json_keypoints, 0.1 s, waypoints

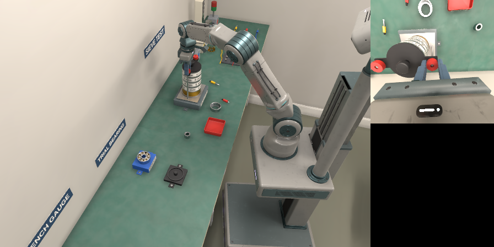R 491 -331 1034, 0 0 -100, 23 97 0, 26. Base. Camera 430 910 1927, 4 -70 -71, -100 -5 -1
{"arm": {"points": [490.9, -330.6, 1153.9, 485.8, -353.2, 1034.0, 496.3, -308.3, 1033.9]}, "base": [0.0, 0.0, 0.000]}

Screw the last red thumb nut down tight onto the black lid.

{"arm": {"points": [490.8, -328.8, 1153.7, 483.7, -337.3, 1033.8, 497.7, -322.7, 1033.6]}, "base": [0.2, 0.0, 0.000]}
